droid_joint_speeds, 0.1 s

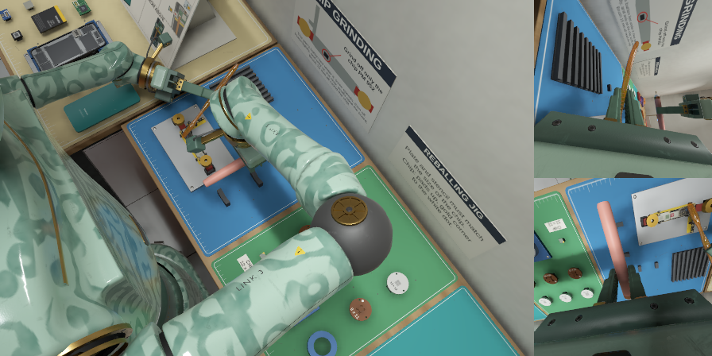R joints 93 2 -114 95 -120 79 73, 388 40 142, 7 0 -100, 0 100 0, 19. L joints -10 25 1 90 130 -57 -24, 416 237 74, 66 -74 -16, -27 -42 87, 9. Torso joints 405. Base. Camera 189 -283 990, 23 29 -93, 84 -55 3

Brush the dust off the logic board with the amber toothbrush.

[-0.01, -0.03, 0.00, -0.04, 0.01, 0.01, -0.02, 1.00, 0.05, -0.13, -0.02, -0.20, 0.03, -0.08, -0.17, 1.00, 0.000, 0.000, 0.000, 0.00]
